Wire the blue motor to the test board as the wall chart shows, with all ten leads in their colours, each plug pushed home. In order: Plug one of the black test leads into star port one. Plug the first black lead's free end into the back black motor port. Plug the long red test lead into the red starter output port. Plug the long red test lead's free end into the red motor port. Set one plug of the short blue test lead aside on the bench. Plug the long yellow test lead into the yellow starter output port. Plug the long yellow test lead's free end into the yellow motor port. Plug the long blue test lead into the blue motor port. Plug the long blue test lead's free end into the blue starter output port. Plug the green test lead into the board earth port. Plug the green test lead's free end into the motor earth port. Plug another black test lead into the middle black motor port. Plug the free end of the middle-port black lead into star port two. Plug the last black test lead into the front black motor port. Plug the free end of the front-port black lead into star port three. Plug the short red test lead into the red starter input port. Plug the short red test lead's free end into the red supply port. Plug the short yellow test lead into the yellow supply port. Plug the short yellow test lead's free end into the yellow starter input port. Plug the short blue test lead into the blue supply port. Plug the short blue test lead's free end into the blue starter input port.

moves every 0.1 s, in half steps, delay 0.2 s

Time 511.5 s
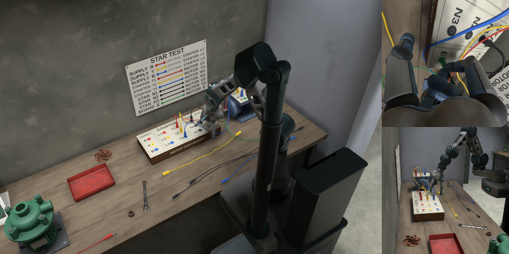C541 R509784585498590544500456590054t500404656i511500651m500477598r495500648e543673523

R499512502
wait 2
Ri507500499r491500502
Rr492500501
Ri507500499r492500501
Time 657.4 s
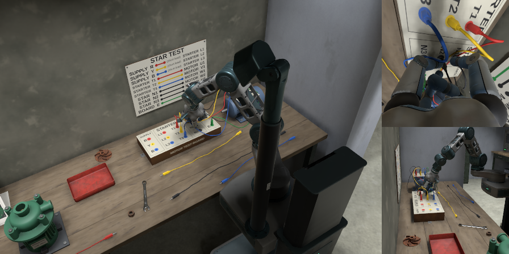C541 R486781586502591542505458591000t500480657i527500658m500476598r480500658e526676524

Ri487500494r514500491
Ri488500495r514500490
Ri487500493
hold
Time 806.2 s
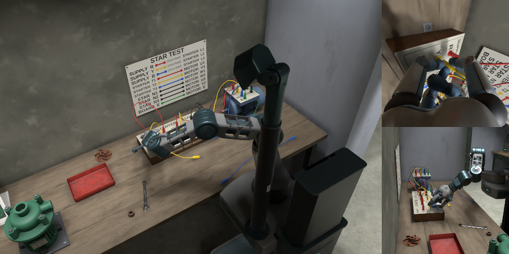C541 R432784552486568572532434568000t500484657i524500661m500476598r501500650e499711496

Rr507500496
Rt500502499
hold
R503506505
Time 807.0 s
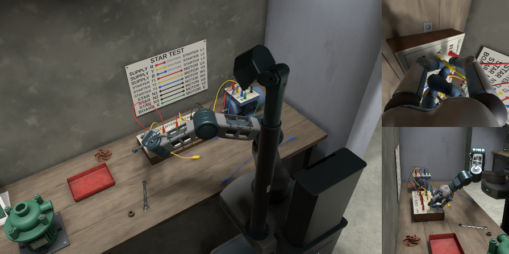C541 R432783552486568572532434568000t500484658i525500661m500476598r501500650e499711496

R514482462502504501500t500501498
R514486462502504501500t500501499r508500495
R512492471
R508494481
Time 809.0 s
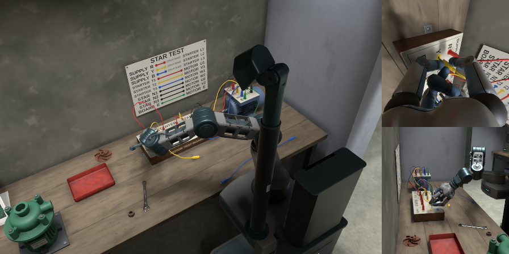C541 R432781550488571570536438569000t500484657i525500661m500476598r501500650e498708495

R503508505
R503508505
R503508503
R502506501
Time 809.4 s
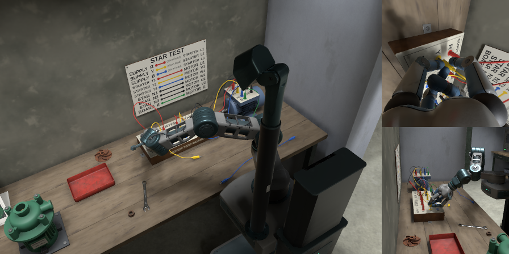C541 R432783552488570570537438569000t500484657i525500661m500476598r501500650e499709496

R500504500
hold
hold
R500502503500492500500
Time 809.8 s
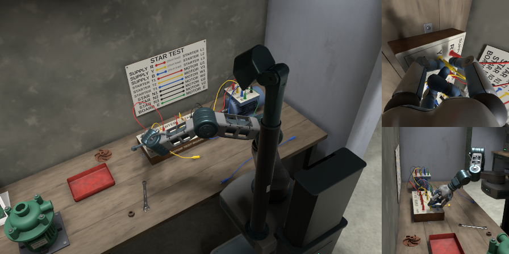C541 R433784552487570570536438569000t500484657i525500661m500476598r501500650e499710497

R502502504500484500500
R505502504498478499500
R505502504498474499500t500501501e545488512
R503502503500480500500
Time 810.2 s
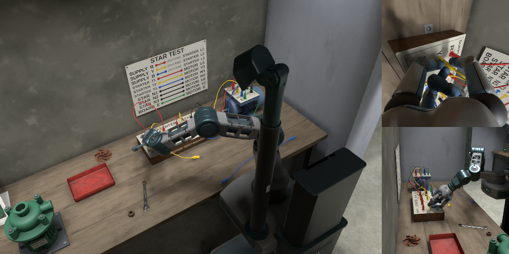C541 R432784553484570569533438571000t500484657i525500661m500476598r501500650e501709497

R503504503499488502500
R497504500500504500500t500502500
R497504500500520500500t500502499
R496504499500528500500t500503498
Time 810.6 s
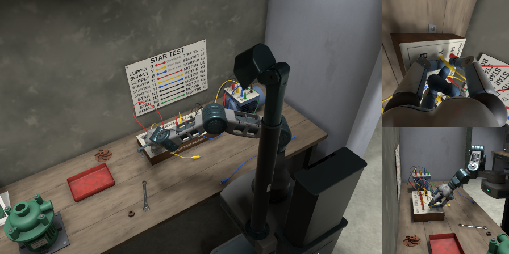C541 R433785553474571566522438575000t500484658i525500661m500476598r501500650e508707499

R496504499500530500500
R496506499500530500500
R496506499501528498500
R497506500501524498500
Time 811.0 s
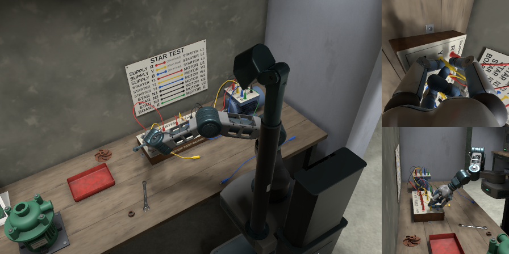C541 R432785552485571569535439571000t500484658i525500661m500476598r501500650e501710497

R499506502500516500500
R503506503500500500500t500500499
R505506504501482498500
R506504505501472498500
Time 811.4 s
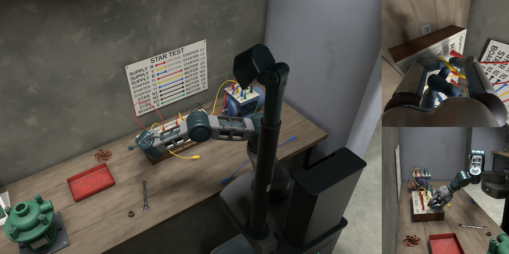C541 R432785552496571570546438564000t500484658i525500661m500476598r502500650e492713495

R506502505500468500500t500501500
R505502504500470500500t500502501
R504502501500478500500t500503501
R500504500500496500500e510506501
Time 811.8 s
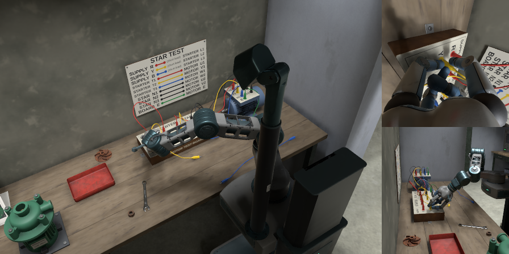C541 R432786553485570569533438571000t500483657i525500661m500476598r501500650e501711497

R497504500497514500500
R496502502498520499500
R497502500500518500500
R499502502502512501500t500500498
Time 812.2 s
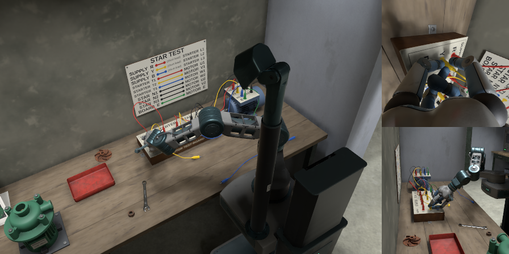C541 R433786552481571568530438573000t500484659i525500661m500476598r501500650e504710498

Rt500500497
Rt500500496
Rt500500498
Rt500501501
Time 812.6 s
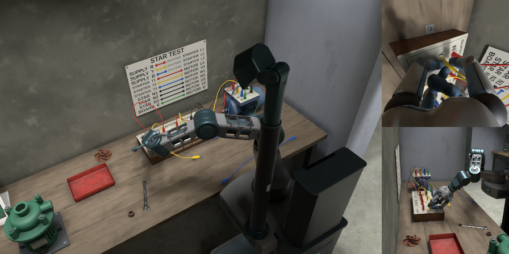C541 R432786552487571569536438570000t500484657i525500661m500476598r501500650e500712497

Rt500501502
Rt500497501i501500500r489500505
Ri501500500r490500503
Ri499500500
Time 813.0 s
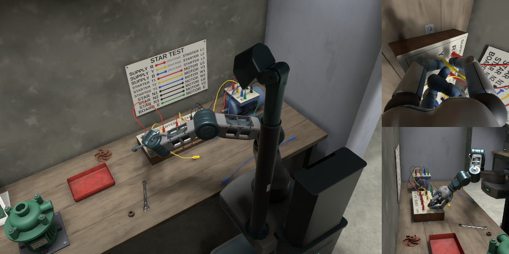C541 R432786552487571570536438570000t500484657i525500661m500476598r501500650e499712497

Rr490500503
Ri499500500r488500504
Rr488500504
Ri498500499
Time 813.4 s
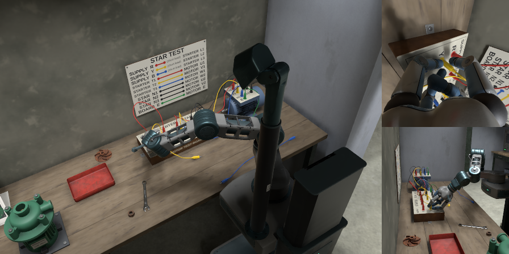C541 R432786553487571570536438570000t500480657i525500662m500476598r489500654e499712497

hold
Ri498500499
Ri498500499
hold
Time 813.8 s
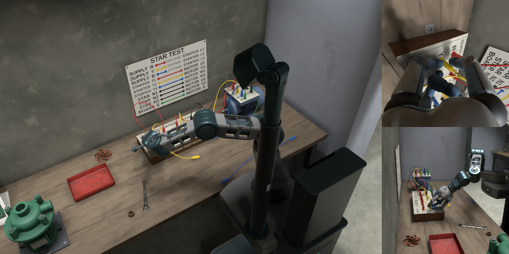C541 R432786553487571570536438570000t500480657i525500661m500476598r479500657e499712497

hold
R497494503489504491500i499500500
R493490505479506485500
R491488505476506482500
R492486504476504482500i501500499
R492486504476504482500i504500499
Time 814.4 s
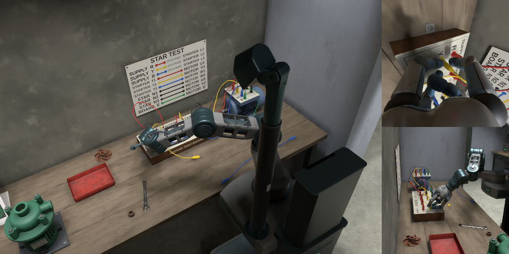C541 R432785553493576564535441573000t500480657i524500661m500476598r479500658e496711499

R492486506476506482500i506500499r499500500
R492486506476506482500i505500499
R492488504477506484500i502500498
R496492502486504488500i500500498
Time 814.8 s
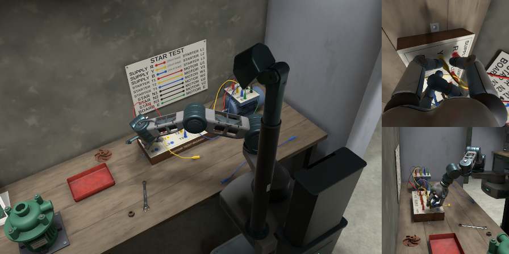C541 R431783554505586550530451582000t500480657i527500660m500476598r479500658e488708503

hold
hold
R502500501500500500500
Ri492500500r507500500
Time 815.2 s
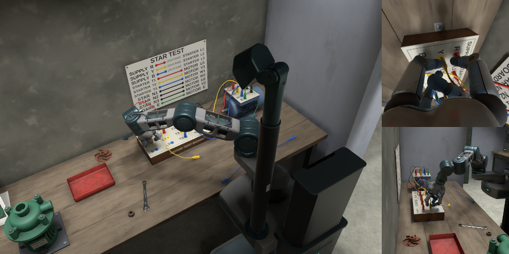C541 R430781554514591540529458586000t500480657i528500658m500476598r478500658e480707505

Ri487500496r516500492
R500500500i484500493r516500492
Ri484500492r515500491
Ri486500492r514500491
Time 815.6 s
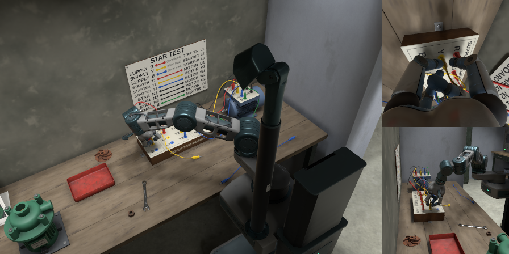C541 R430781554514591540529458586000t500480657i522500657m500476598r485500656e480707505

Ri487500492r514500490
Ri486500491
hold
hold
